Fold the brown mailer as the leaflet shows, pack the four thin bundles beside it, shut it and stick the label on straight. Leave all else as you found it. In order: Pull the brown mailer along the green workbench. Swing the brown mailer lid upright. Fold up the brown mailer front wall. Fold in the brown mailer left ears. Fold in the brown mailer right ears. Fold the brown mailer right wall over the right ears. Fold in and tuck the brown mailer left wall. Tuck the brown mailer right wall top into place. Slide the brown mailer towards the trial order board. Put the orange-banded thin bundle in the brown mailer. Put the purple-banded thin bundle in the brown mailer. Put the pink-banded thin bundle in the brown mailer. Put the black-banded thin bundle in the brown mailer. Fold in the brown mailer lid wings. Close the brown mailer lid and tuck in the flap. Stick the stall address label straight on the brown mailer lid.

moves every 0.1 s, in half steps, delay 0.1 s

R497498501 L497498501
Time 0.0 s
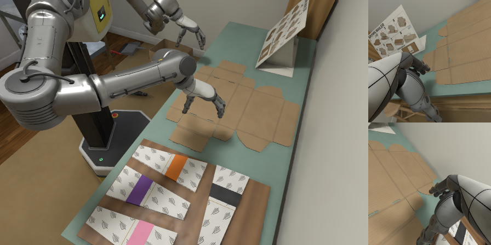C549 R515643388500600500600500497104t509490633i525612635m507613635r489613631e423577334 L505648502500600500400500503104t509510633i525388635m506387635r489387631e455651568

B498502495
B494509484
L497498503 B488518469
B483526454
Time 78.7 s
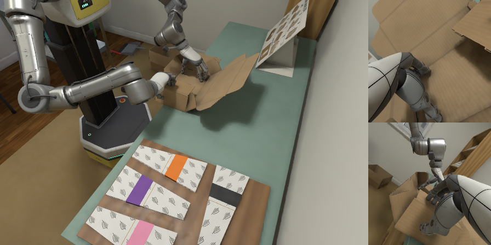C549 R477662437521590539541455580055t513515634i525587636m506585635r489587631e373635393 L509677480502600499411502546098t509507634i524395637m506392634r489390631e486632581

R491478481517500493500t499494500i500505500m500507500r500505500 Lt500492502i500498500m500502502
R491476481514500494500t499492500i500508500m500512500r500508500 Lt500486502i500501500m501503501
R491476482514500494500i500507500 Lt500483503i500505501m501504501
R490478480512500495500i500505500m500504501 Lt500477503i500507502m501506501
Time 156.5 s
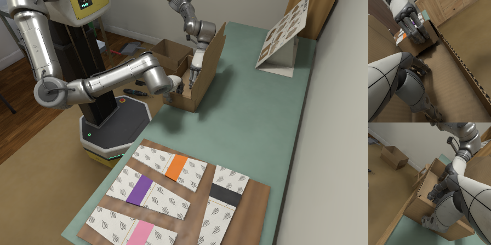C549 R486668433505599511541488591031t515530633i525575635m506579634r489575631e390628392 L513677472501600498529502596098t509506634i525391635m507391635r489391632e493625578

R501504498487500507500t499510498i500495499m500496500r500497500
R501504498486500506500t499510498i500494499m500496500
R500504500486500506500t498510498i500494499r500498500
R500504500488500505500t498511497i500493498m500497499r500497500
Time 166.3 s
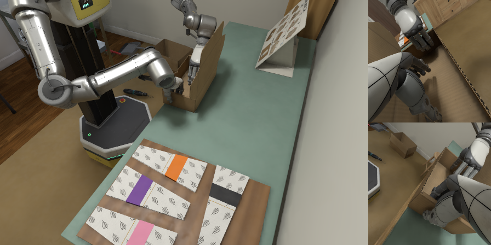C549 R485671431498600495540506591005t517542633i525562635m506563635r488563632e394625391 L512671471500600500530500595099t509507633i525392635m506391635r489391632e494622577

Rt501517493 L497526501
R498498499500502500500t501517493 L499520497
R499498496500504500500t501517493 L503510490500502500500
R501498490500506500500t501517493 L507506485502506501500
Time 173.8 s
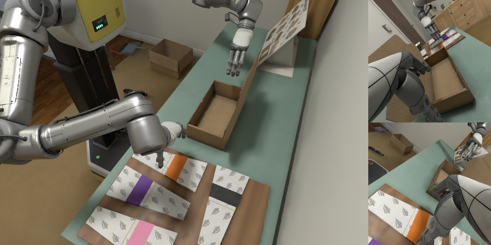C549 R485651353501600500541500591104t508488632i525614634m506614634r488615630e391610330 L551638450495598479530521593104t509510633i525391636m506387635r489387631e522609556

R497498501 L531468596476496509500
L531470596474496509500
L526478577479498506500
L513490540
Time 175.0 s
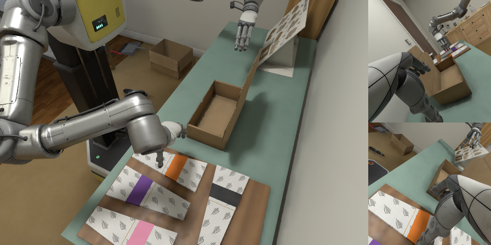C549 R485651353500600500541500591104t508488632i525614634m506614634r488615630e392610330 L558630472489591459525542587104t509511633i525389635m506387634r489386631e512609574

hold
R497524501
R496552501
R496562501
R497558501
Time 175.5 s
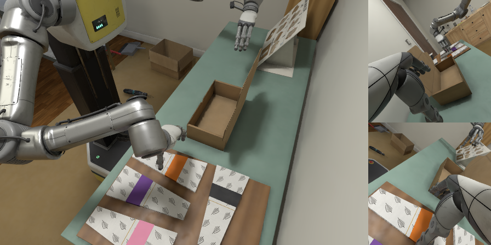C549 R485657353500600500541500591104t508488632i525614634m506614634r488615630e391613331 L558630472489591459525542587104t509511633i525389635m506387634r489386631e512609574

R497554501
R498546499
R497544501
R497542501
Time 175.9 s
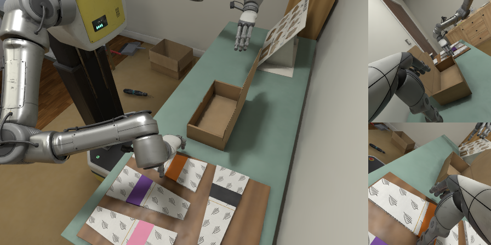C549 R485669353500600500541500591104t508488632i525614634m506614634r488615630e391618334 L558630472489591459525542587104t509511633i525389635m506387634r489386631e512609574

R497524501
hold
hold
Rt500502501i500497501m500499501r501499501
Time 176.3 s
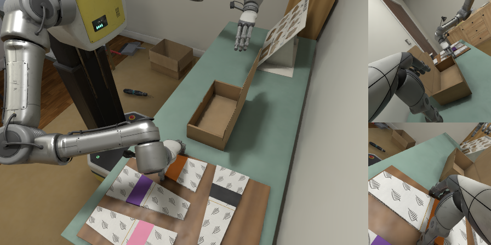C549 R485675353500600500541500591104t508488632i525614634m506615634r488615630e391621335 L558630472489591459525542587104t509511633i525389635m506387634r489386631e512609574

Rt501505502i500494501m500495501r501496501
Rt501508502i500491501m500492501r500492501
Rt502510501i500490500m500499500r500490500
Rt502510500i500490500r500489500
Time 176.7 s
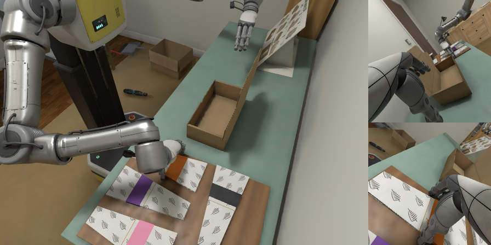C549 R485675354500600500541500591099t509494634i524606635m506613635r489609631e391621335 L558630472489591459525542587104t509511633i525389635m506387634r489386631e512609574

Rt502509500i500489500r500489500
Rt500498500i500488500r500499500
R498500499t500509501i500495501m500498501r500498501
Rt502529500i499489501m500492501r500497501
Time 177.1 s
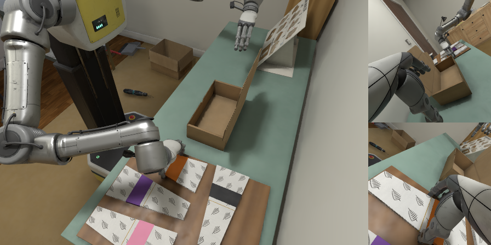C549 R485675353500600500541500591093t510496633i525597635m506614635r489602631e391621335 L558630472489591459525542587104t509511633i525389635m506387634r489386631e512609574

Rt503547496i499481500m500487501r500494501
Rt503549494i499474499m500485501
Rt503546493i498471498m500485501r500491501
Rt503546492i498467498m500493501r500489501
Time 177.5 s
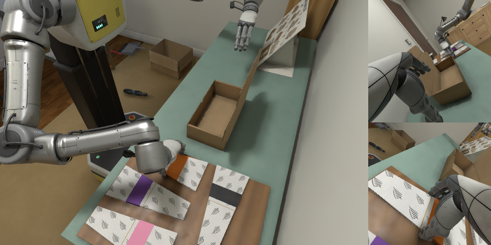C549 R485675353500600500541500591083t511504634i525601635m506605635r489606631e391621335 L558630472489591459525542587104t509511633i525389635m506387634r489386631e512609574

Rt503546492
Rt503546492
Rt503546492
Rt503546492
Rt503546492
Rt503546492
R498500499t503546492
R498488499t503546492
R498470499t503546492
R504440501500504500500t503546492m500495500
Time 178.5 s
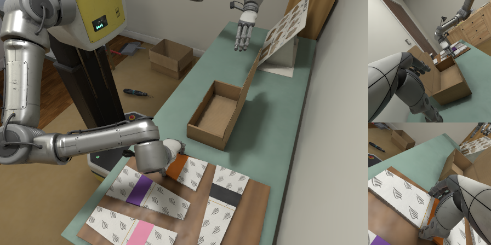C549 R485673353500600500541500591083t511504634i525601635m506605636r489606631e391620335 L558630472489591459525542587104t509511633i525389635m506387634r489386631e512609574

R509422505500510500500t503546492
R518430508500518500500t503546492
R531448510500526500500t502546492
R541462511500534500500t502546492
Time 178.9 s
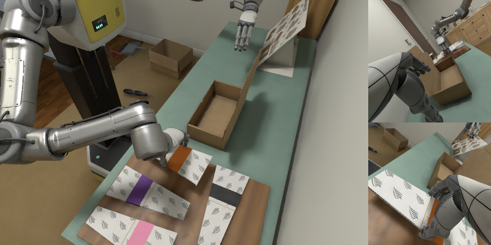C549 R488659354500600500550500586083t511504634i525601635m507605636r489606631e391615332 L558630472489591459525542587104t509511633i525389635m506387634r489386631e512609574

R543470511500538500500t502546492
R542472513501538498500t502546492
R541472515501538498500t502546492r501489501
R540476521501538498500t502546492
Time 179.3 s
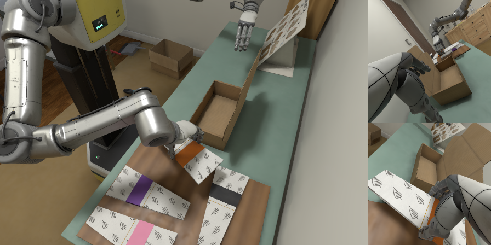C549 R498652356500600500573500569083t511504634i525601635m507605636r489606631e395616333 L558630472489591459525542587104t509511633i525389635m506387634r489386631e512609574

R538480527499538497500t502546492
R535486536498538499500t502546492r500489501
R530494545500538500500t502546492
R528498551501536498500t502546492e533544536
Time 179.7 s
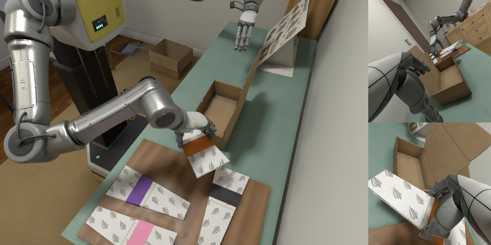C549 R507649363499600500590501545083t511504634i526601635m507605636r489606631e401619335 L558630472489591459525542587104t509511633i525389635m506387634r489386631e512609574

R527498553499536497500t502546492
R525498552498538499500t502546492m500496500
R525500554498538499500t502546492
R527500555498538499500t502546492
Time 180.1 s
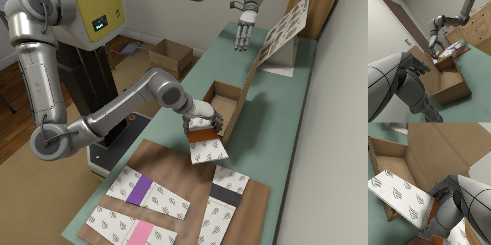C549 R513649374500600500599500517083t511504634i526601635m507605636r489606631e409628343 L558630472489591459525542587104t509511633i525389635m506387634r489386631e512609574

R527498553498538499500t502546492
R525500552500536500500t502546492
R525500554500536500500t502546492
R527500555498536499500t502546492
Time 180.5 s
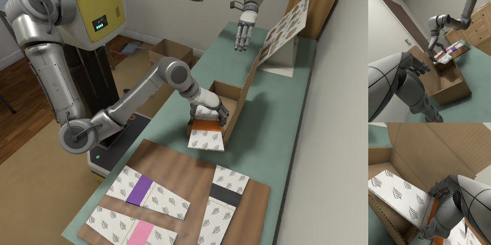C549 R519649386500600501599500488083t511504634i526601635m507605636r489606631e420635354 L558630472489591459525542587104t509511633i525389635m506387634r489386631e512609574

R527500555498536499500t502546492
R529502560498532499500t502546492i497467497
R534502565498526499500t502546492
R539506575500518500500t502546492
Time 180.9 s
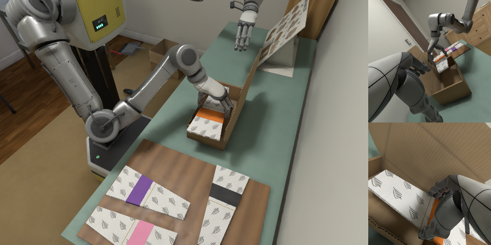C549 R527649398500600500593500463083t511504634i525601635m507605636r489606631e432639367 L558630472489591459525542587104t509511633i525389635m506387634r489386631e512609574

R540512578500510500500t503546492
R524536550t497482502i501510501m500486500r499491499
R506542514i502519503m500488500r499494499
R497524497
